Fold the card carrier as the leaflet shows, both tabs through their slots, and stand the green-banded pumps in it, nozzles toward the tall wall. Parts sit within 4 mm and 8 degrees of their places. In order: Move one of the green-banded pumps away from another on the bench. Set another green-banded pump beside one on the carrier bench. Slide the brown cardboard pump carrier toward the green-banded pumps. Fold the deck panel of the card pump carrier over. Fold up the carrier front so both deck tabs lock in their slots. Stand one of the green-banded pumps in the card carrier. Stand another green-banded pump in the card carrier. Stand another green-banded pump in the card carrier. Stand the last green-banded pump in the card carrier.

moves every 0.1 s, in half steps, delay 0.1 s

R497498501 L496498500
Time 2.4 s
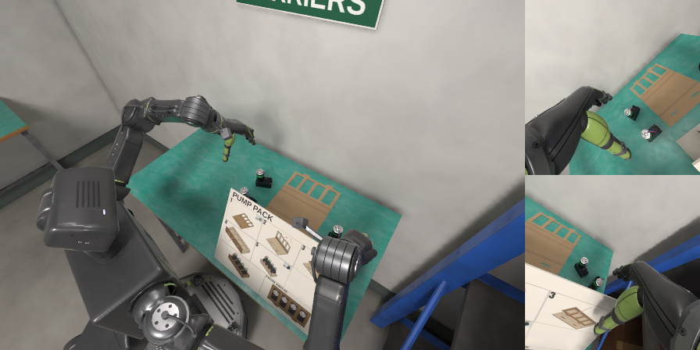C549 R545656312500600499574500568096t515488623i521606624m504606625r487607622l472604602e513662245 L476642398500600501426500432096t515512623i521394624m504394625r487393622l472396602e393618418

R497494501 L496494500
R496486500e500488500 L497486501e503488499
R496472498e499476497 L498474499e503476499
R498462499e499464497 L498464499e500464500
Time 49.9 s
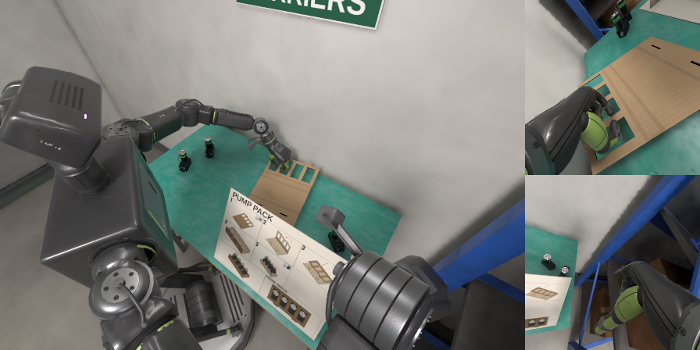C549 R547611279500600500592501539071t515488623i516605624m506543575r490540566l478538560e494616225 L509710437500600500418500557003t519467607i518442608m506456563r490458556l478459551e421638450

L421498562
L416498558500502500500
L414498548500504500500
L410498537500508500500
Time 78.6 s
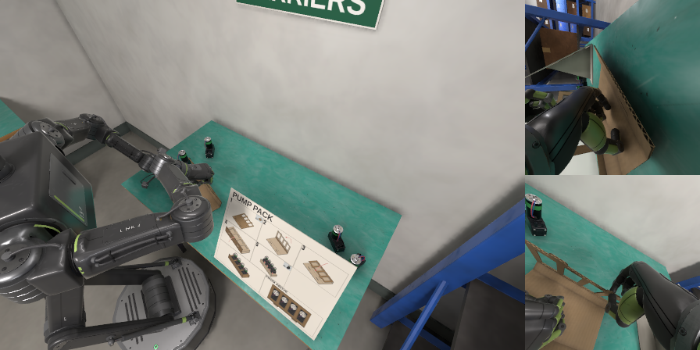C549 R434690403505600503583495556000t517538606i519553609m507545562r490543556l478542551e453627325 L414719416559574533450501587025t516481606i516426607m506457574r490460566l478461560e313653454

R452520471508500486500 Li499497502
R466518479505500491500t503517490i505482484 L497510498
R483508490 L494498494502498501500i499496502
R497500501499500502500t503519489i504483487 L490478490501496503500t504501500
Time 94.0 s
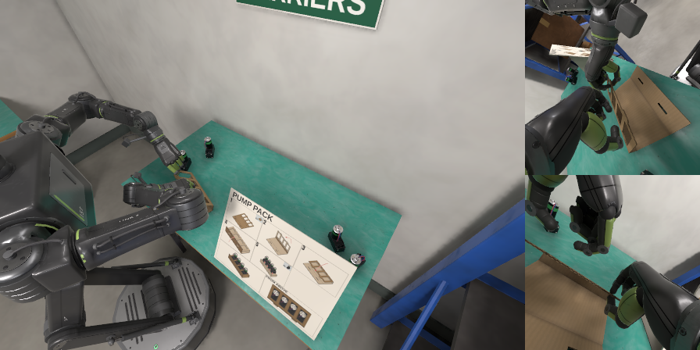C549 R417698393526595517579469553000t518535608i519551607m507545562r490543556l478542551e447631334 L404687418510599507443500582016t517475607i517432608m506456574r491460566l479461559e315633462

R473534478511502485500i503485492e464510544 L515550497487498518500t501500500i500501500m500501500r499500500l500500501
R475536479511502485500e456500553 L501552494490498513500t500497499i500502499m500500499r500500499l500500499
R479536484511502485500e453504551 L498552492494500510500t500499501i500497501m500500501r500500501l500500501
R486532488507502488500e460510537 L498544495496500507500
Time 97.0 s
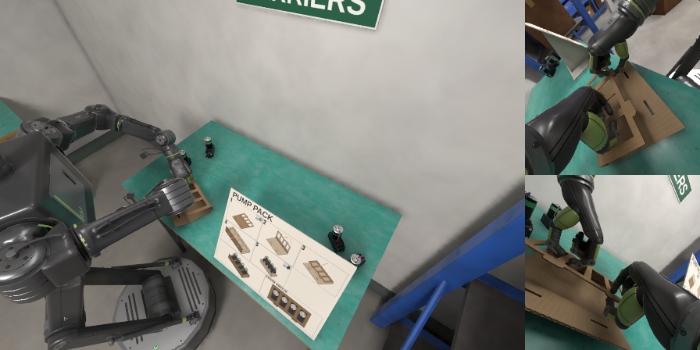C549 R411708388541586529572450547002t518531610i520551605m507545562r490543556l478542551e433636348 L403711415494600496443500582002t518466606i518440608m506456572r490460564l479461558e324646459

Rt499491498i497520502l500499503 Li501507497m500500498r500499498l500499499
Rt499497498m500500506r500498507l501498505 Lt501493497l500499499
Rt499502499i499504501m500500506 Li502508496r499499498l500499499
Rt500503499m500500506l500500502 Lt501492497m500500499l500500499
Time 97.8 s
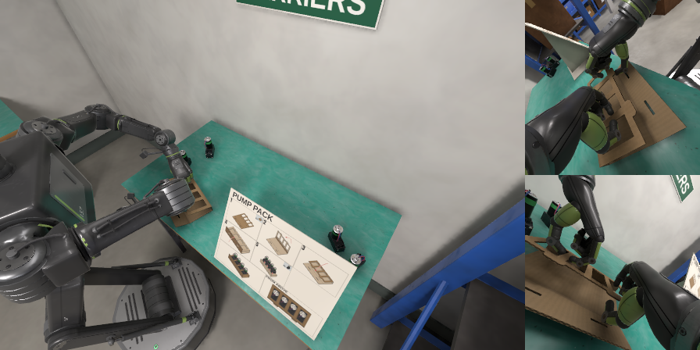C549 R411709388541587527573451548017t517524607i517569608m507543573r490541564l478540557e433637348 L403711416494600496443500582002t518466606i519440608m506456569r490459561l478460555e324646459

R467476477495504513500e513516482 L498508496502500497500t501489495i502512494r500499499
R458490469490504517500e502514492 L496510495505500496500
R445514464486502520500l501499501e487520502 L496510495506500494500t502488494i503513493m500500499r500499499l501500499
R449530473487500518500e487534495 L496510495t501487493
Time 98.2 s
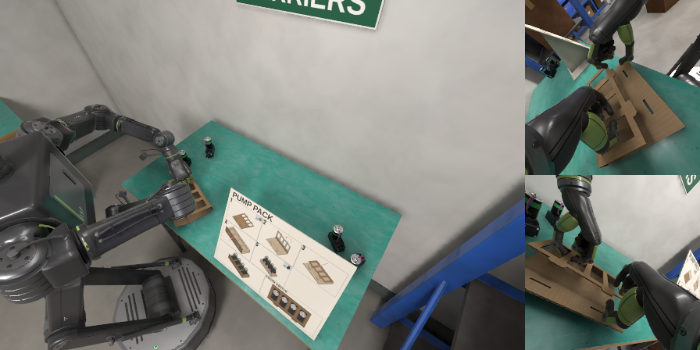C549 R405706384535591524577458548015t517525607i517569608m507543574r490541566l478540559e434639345 L402712415496600497443500582002t518466606i518440608m506456567r490459560l478460554e323646459

R466536487491500516500e491544483 L497508498502500497500
R484526496495502509500e497532485 Lt500486492i499514491m500499499r500500499l500499499
R495510497498500503500e499514493 L499502497
Lt501485491i499515490r500500498
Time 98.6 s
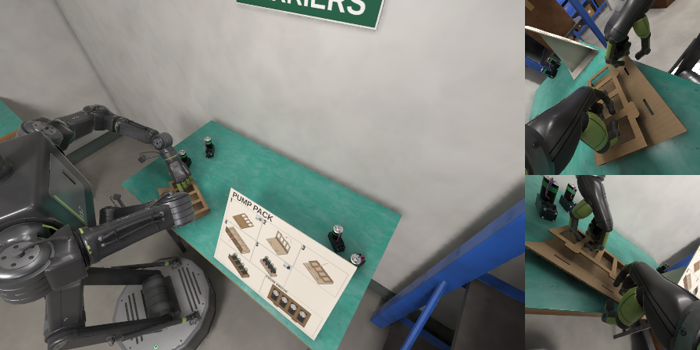C549 R395713379523596515582472550015t517525607i517569608m507543574r490541566l479539560e432647343 L402713415499600500443500582002t519466606i523441608m506456566r490458559l479459554e322646459

hold
Lt503483491i499516490m500500499r500499499l500500499
hold
R497502501500504500500t500505500i501495500 Lt506482489m500500498r500499499
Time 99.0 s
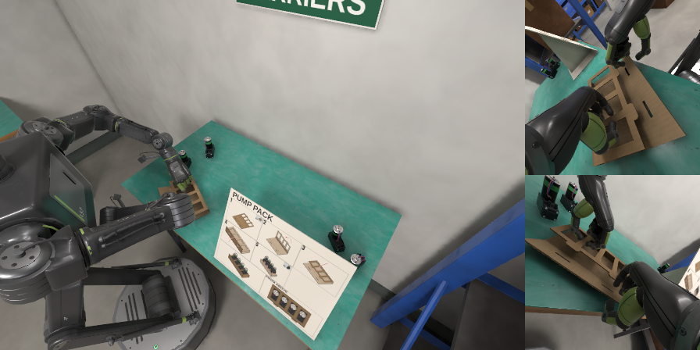C549 R395713379523596515582473551015t517525607i517569608m507543574r490541566l479539560e433647343 L402714415499600500443500582003t515466606i518441608m506455565r490458557l478459553e322646459

R493512508500512500500e483528497
R490518513502516497500i501495500e473526508 Lt506480488i504517489l500500499
R498518512506512490500i500495500e464500530
R504512509507508488500t500501500i500495500e471484534
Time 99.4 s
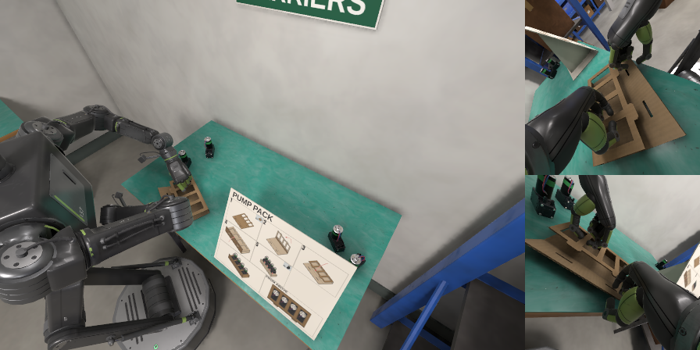C549 R394716381524596514585472544009t517530607i518564608m507543574r490541566l479539560e429651343 L402714415499600500444500583003t515466606i518441608m506455563r490457557l478459552e322646459

R507506504t500502500i500495500e487492515
R504502500t500503500i500501500e498502499
Rt500501499i500498499
Rt501507496i501493497m500500498r500500498l500501498
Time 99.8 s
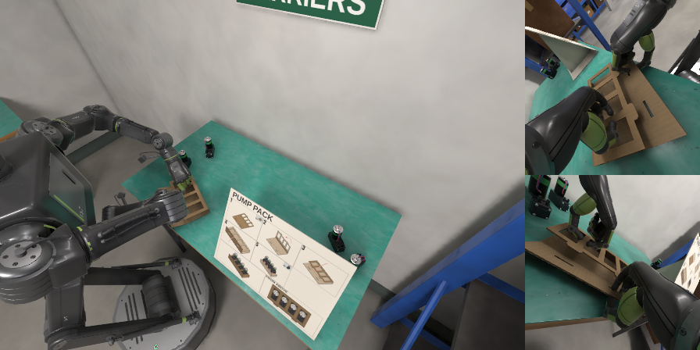C549 R395717383530594516585466540005t517531607i518559608m507543574r490541566l479539560e426649347 L402714415499600500444500583003t515466606i518441608m506455563r490457557l478459551e322646459

R501498498t502513493i503487493m500500497r500500497l501500497
R501496498t502516491i503485491m500500497
R500494500t502516491i503485492m500500497r500500497l501500497
R500494500498500503500i500488496m500500497r500500497
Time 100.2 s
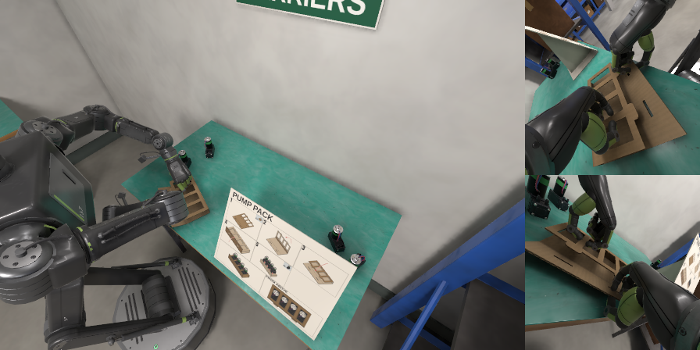C549 R396717383530594516585466540001t518534606i521556604m507543571r490540564l479539557e426649347 L402714415499600500444500583003t515466606i518441608m506455563r490457557l478459551e322646459

R503492499t502515492i501490498m500500497l500500498e513502489
R506488501495500509500t502516491i501491498m500500497r500500497l500500498e523504479
R508488502490500517500t502516490m500500497l500500498e534504469
R511490504488500525500e542504459
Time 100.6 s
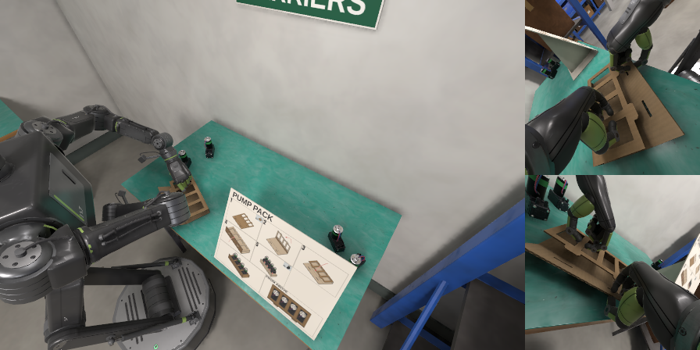C549 R396716383529595515585468541000t517534607i520553604m507543568r490540561l479539555e428649345 L402714415499600500444500583003t515466606i518441608m506455563r490457557l478459551e322646459

R510492506485500531500t502516489m500500497r500501497l500501498e540508454
R509492505485500531500e534512453
R509492505487498527500e526516455
R507494504491498520500t502517488i496493498m500501499r499501499l500501499e517514466
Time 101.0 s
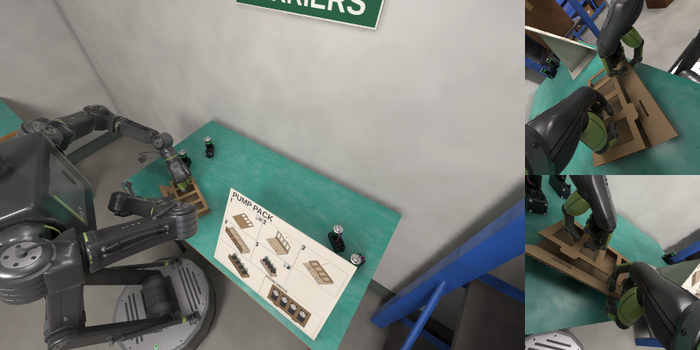C549 R397714384508600504590491542000t518534607i524552604m507544564r490541557l479540552e437651336 L402714415499600500444500583003t516466606i518441608m506455563r490457557l478459551e322646459

R503496502494500510500e507510483
hold
Rt504517488i500493499r500501499l500501499
hold
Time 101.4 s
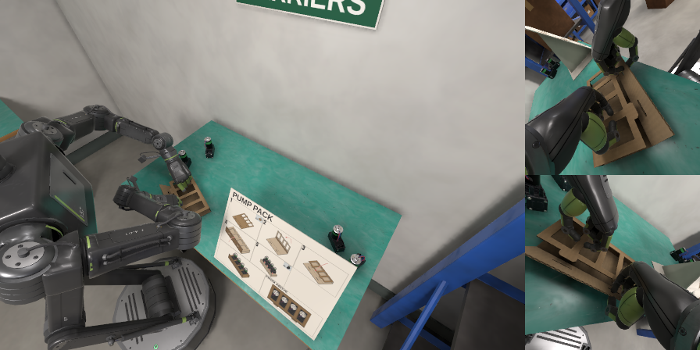C549 R398713384499600499590501543000t517534607i520552603m507544563r490542557l478541551e439653331 L402714415499600500444500583003t516466606i518441608m506455563r490457557l478459551e322646459

R500498500497500505500
R505494503492500514500t505517487i501494500m500501500r500501500e516474500
R509490505488500521500 L500502496
R510490506486500524500e521474491
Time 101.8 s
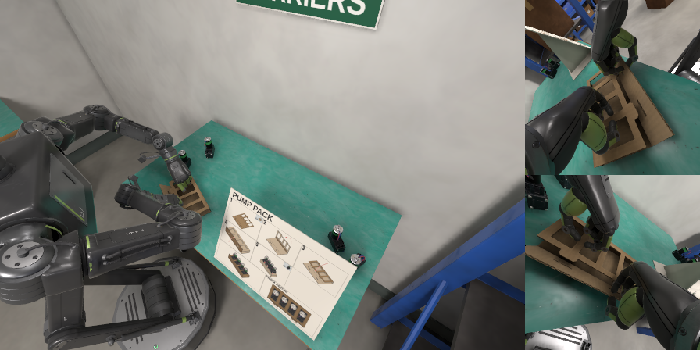C549 R398713384495600496590506543000t517534607i520552604m507545563r490542556l478542551e440651331 L402714415499600500444500583003t516466606i518441608m506455563r490457557l478459551e322646459

R512492507486502524500 L500502496
R512490507486502524500 L500502496
R511490509489502524500
R511492509491500520500
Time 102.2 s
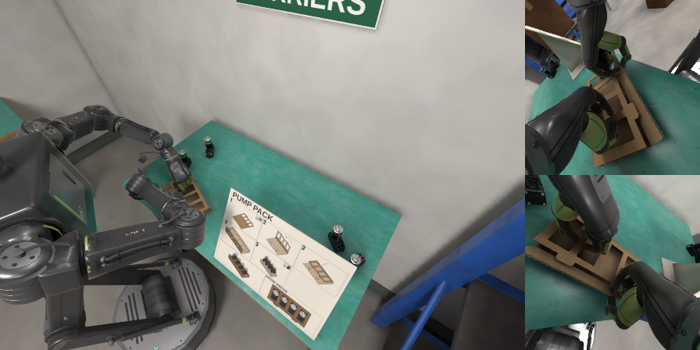C549 R400711385479597486587525541000t517535607i520552604m507545563r490543556l478542551e444647329 L402714415499600500444500583003t516466606i518441608m506455563r490457557l478459551e322646459

R508494507491500516500
R504496505494502510500 Lt507480487m500500499r500500499
R502496504496502507500t505517486i500494501 L500498496
R502496504497500505500
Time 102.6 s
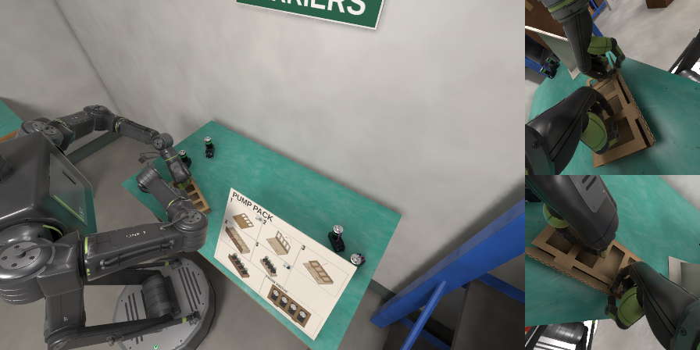C549 R401710386468593480584537539000t517535607i520553604m507545563r490543556l478542551e445646327 L402714415499600500444500583003t516466606i518441608m506455563r490457556l478459551e322646459

L500496496
R502496501498500503500e498510496 L500496496
R502496501497502505500e496514495 L500496496
R502498501497502505500e497510498 L500494496
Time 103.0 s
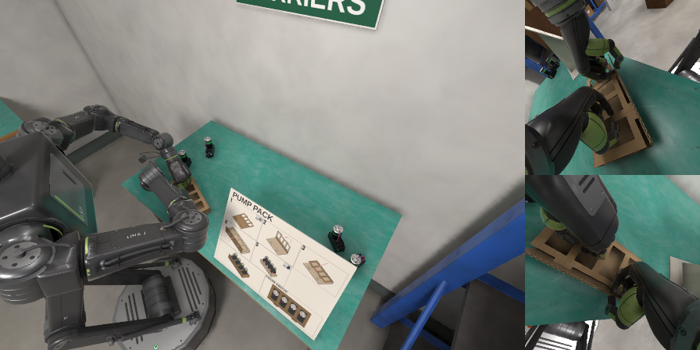C549 R402710387466592478583540539000t518535607i520553605m507545563r490543556l478542551e446647326 L402714415499600500444500583003t516466606i518441608m506455562r490457556l478459551e322646459

R502498501497500505500 L500496496
R502498501497500505500 L500498496
R503498502497502505500t505517485i500495501 L500500496
R503498502497502505500 L500502496
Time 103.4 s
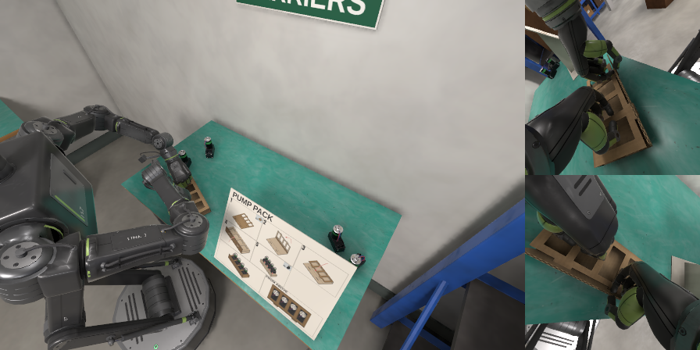C549 R402710387463590477581544538000t518535607i520553605m507545563r490543556l478542551e445648326 L402714415499600500444500583003t516466606i518441608m506455562r490457556l478459551e322646459

hold
L500502496
R500498500
hold
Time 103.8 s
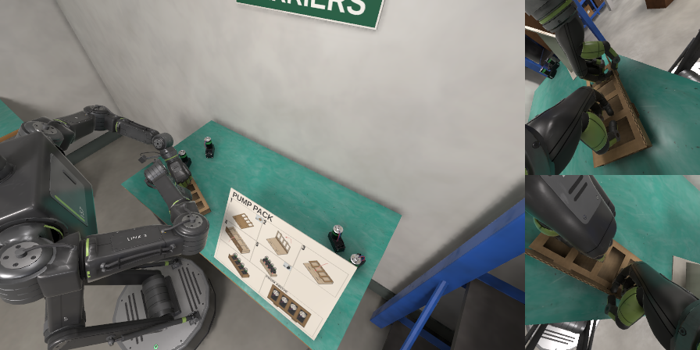C549 R403710387461589476581545537000t518535607i520553605m507545563r490543556l478542551e446648326 L402714415499600500444500583003t517466606i518441608m506455562r490457556l478459551e322646459

hold
R502498501497500505500 L498500495
R504498505496500507500 L499500493
R506496506496502507500 L498500492
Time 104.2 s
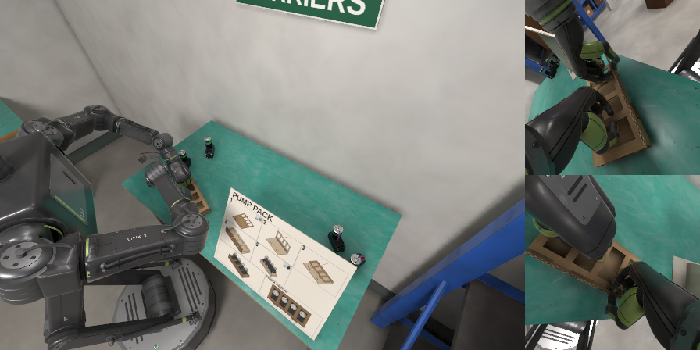C549 R403710387460588475580547537000t518536607i520553605m507545563r490543556l478542551e446648325 L402714415499600500444500583003t517466606i518441608m506455562r490457556l478459551e322646459

R505496507 L496498491
R505498507 L494500490
hold
R499496502 L498500492
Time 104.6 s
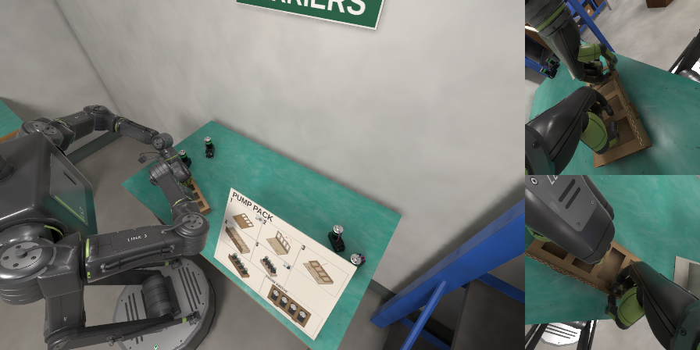C549 R404710388458587474579549536000t518535607i520553605m507545563r490543556l478542551e446648325 L402714415500600500443500582003t517466607i518441608m506455562r490457556l478459551e321646459

R497496498 L500500496
R496496495 L504500498
R494498494 L504500500
hold
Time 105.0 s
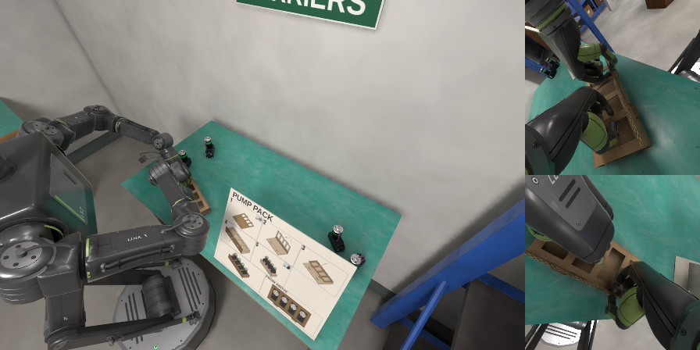C549 R404710388458587474579549536000t518536607i520553605m507545563r490543556l478542551e446648325 L402714415499600500444500583003t517466606i518441608m506455562r490457556l478459551e322646459

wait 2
Rt502510494i500496500 Lt503489495i502509496
Rt500501500i500499500 Lt499500500i500501500
Rt500498500i500502500 Lt500502500i500498500
Rt501496500i500504500 Lt500505501i499495500
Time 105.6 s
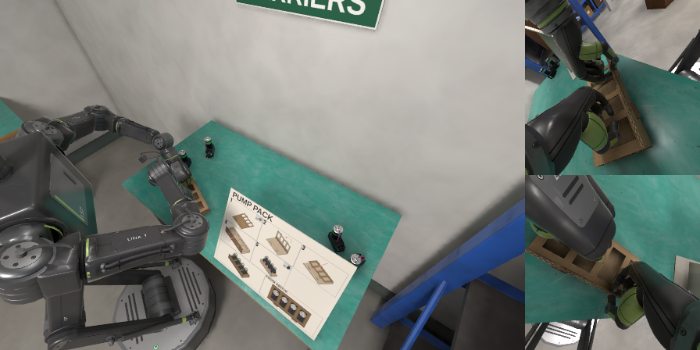C549 R403710387458587474579549536000t518535607i520554606m507545563r490543556l478542551e446648325 L402714415499600499444500583003t519467607i519442608m506455562r490457556l478459551e322646459

Rt500494500i499508500m500499503r500499502l500499501 Lt500508501i499492499m500501503r500501502l500500501
Rt500496499i499507501m500499506r500500504l501498505 Lt499504500m500501507r500503503l501503503
Rt499498499i499505501r500499504l500499504 Lm500502507r500502506l501502505
Rt499501500i499503502m499500506r500497504l501498504 Li500499500m500501507r500501504l501501503
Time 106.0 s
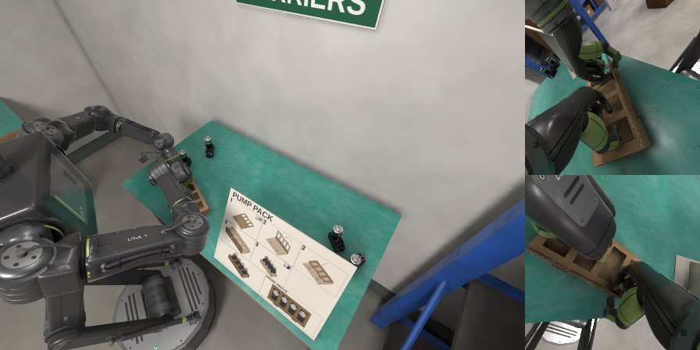C549 R403710387457587474579550536007t518530607i519560606m507544566r490542558l478541552e446648325 L403714416499600500444500583013t518473607i518435607m506456565r490458557l478459552e322647459

Rt499501500m499500505r500498504l500499504 Lm500500505l501500502
Ri499502502m500499505r500499505l501499504 Lm500499504r500499504l500500502
R500488496i499502501l500500503 L499484497l500500502
R500468496r500500502 L498458499l500500502
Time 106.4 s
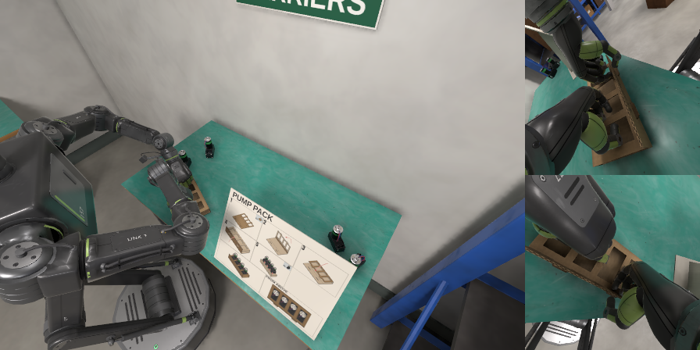C549 R403709387457587474579550536007t518531606i518562607m506544573r490540563l478539558e446648325 L403714416499600500443500582012t517472607i518434607m506457573r490459562l479461556e322647459

R501452494503500495500t499489501i498512499r500500501l500500501 L494432506t499511501i498488500r500500502l501500502
R502446488508500486500t498483503i498517502 L488414516t498514503i498486503r500501501
R504448481513500477500t498484504 L484414521l500500502
R504454477515500474500t499491502 L485430519i499495502l500500501
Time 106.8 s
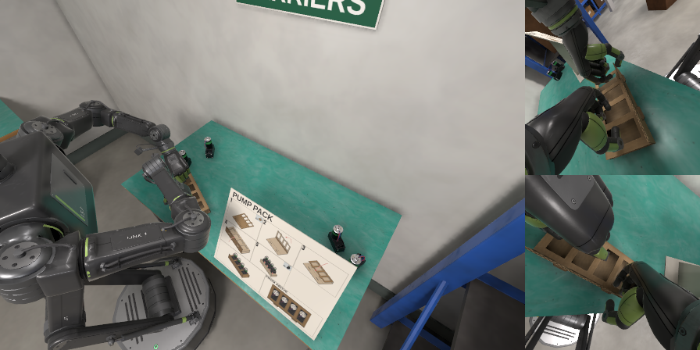C549 R404701386462589477581545537021t517522608i516573608m507543574r490540566l478539559e448643325 L402702418500600500443500582025t516481608i516424608m506456574r490459566l479461559e319641461

R506460478515500474500 L491456511
R506466481513500477500 L496480502
R504476484509500484500e504478505
Re502484504
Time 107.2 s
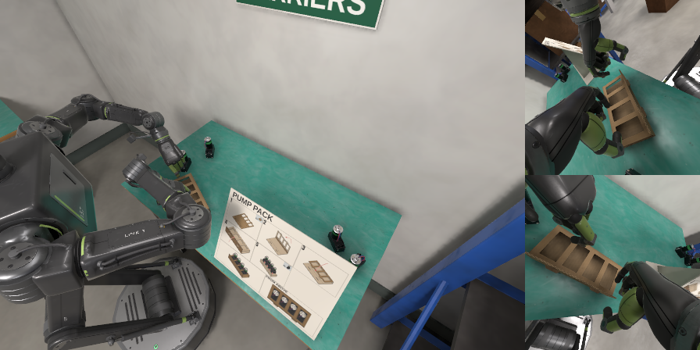C549 R406693383479597487588524541033t516513610i516581610m507543574r490540566l478539559e450637325 L399691421500600500443500582033t515486610i515420610m506456574r490460566l479461559e316636462

R499496497501500498500
hold
hold
Lt500501501i500499502m500500501
Lt501505507i501493509m499499512
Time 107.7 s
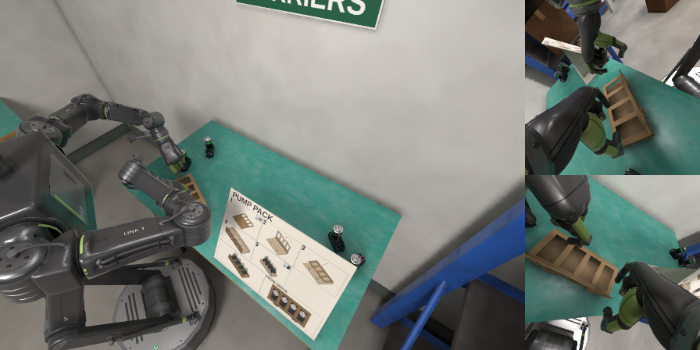C549 R406691382482598489589521541033t516513610i516581610m507543574r490540566l478539559e450635326 L399692421499600500443500582033t515486610i515420610m506456574r490460566l479461559e316636462

Lt502513513i502484514m498487534
Lt501520512i506479511m499457547
Lt498520506i506486505m501442538
Lt501513501i506495501m502451517
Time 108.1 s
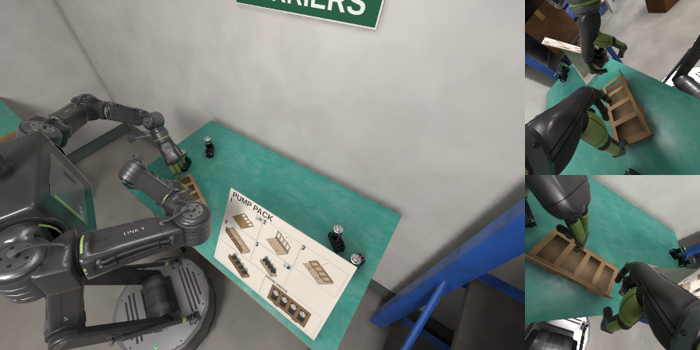C549 R406691382482598489589521541033t516513610i516581610m507543574r490540566l478539559e450635326 L399692421499600500443500582072t517503623i519399625m504433617r490460566l479461559e316636462

Lt499506500i504497500m501474503
Lm500490500
Lm500496500
hold
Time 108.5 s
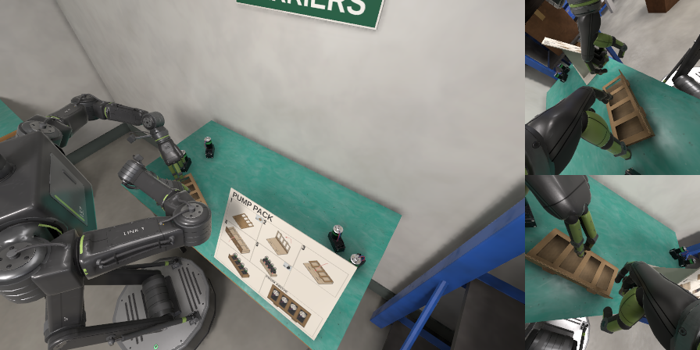C549 R406691382482598489589521541033t516513610i516581610m507543574r490540566l478539559e450635326 L399692421499600500443500582096t515512623i524394624m506394626r490460566l479461559e316636462

Rt500498504i500503506m499500506
Rt502491511i502512513m499505524
Rt499483513i504520513m498528543
Rt498479509i505517508m498551544
Rt499485504i506511502m500556527
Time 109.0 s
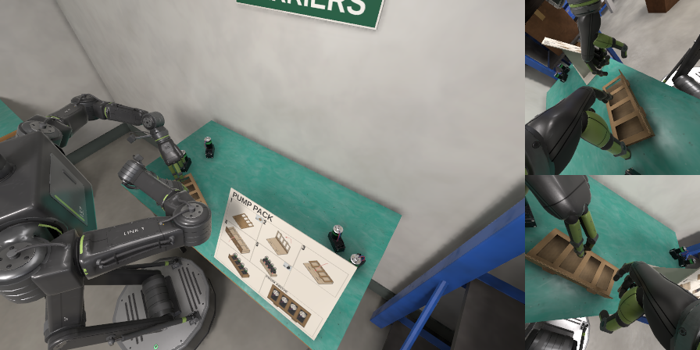C549 R406691382482598489589521541051t517505620i517594623m505548599r490540566l478539559e450635326 L399692421499600500443500582096t515512623i524394624m506393625r490460566l479461559e316636462

Rt501491500i505504500m503539508
Rt500496500i503503500m502519500
Rm501506499
Rt499499500
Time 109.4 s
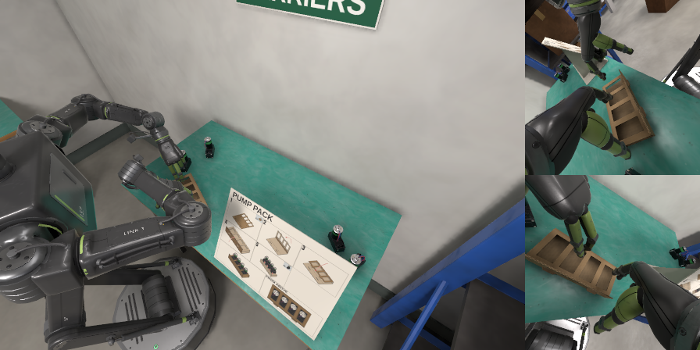C549 R406691382482598489589521541096t516488623i523605625m506604626r490540566l478539559e450635326 L399692421499600500443500582096t515512623i524394624m506393625r490460566l479461559e316636462

R502494497t500509502i500494501m501493500 L502494501501496498500t500489501i500507501m500507500
R510480499502504497500t500516502i500487501m500488500e506470506 L512480516501480498500t500484501i500512501m500512500
R519464499501510494500m500488500e507448511 L521466532500462500500i500513501m500512500
R521456500501512494500m500488500e508440509 L529464546500446500500t499488500i500511500m500512500
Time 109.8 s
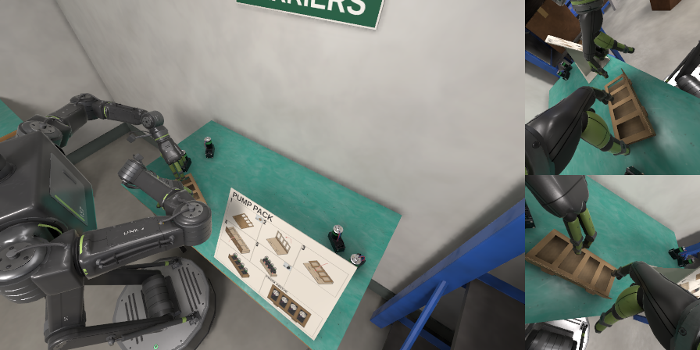C549 R407690382483598490589520540090t515494624i523598627m506600625r490540566l478539559e451633326 L401690423500600500438500579087t515503624i524402626m506400625r490460566l479461559e315635462

R522452501503512495500i500493499m500488500e509434505 L534470554502434501500t499487500i500511500m500512500
R523452499504512493500t500502498i500490500m500488500e504436505 L535478552502430501500t500487500i500510500m500512500
R526452499502512492500t500508499i500489500m500488500e503438502 L531484550501428498500t500494500i500511500m500512500
R528454500502512492500t500510500i500490500m500495500e504444498 L531488547501426498500t500497500i500504500m500505500
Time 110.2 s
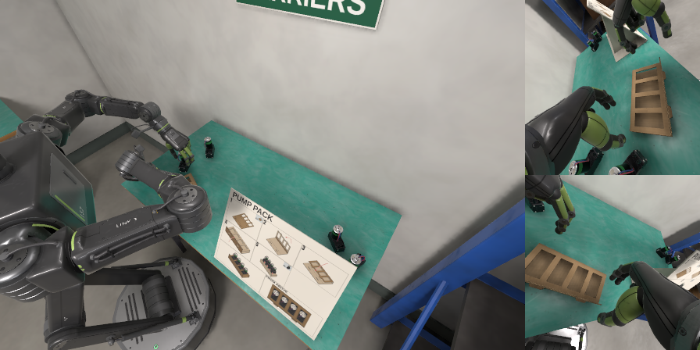C549 R413680383487599493594515532066t515504625i523586626m506585625r490540566l478539559e453619327 L407684434499600500410499543057t515487624i524416626m506415625r490460566l479461559e313631462

R528456500504514493500t500511500i500496500m500495500e498450499 L528490544501428498500t500498500i500505500m500505500
R529454502504514493500t500504500i500496500e497442498 L528490544503428499500t500496499m500502499
R531456502502514492500t500503500e495438497 L528492544502428501500t501486498i499508499m500507498r500500498l500500498
R532458500502516492500i500497500m500498500e493442496 L530494545500428500500t500496499i500504499m500503499r499500500l501500500
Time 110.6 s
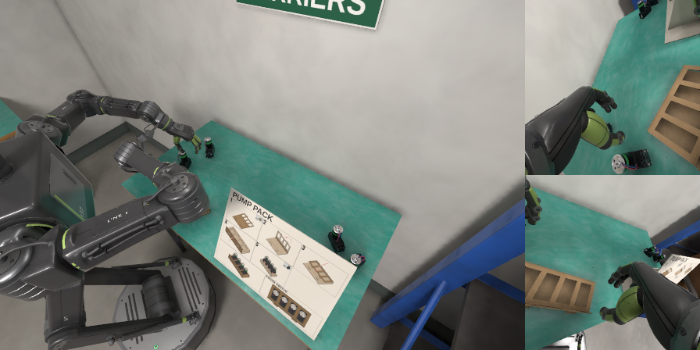C549 R419671383492600496597509523047t515515625i523578626m506577625r490540566l478539559e453607327 L414682445500600500400500490046t515483624i524423626m506422625r490460566l479461559e315632462

R532462500503516490500t500509499i500495499m500495499r500500499l501500499e493456496 L530496545501428498500t500503501i500499500m500500501r500500501
R530464501503514490500t500503500i500498500m500498500r500500501l501500500e496470495 L531498547503428499500l500500501
R525468500502512492500t500501500i500501500m500501500e495470497 L531500550502428501500t500505501
R514482499502508497500t500497500r500500501e497480498 L536502555502428501500
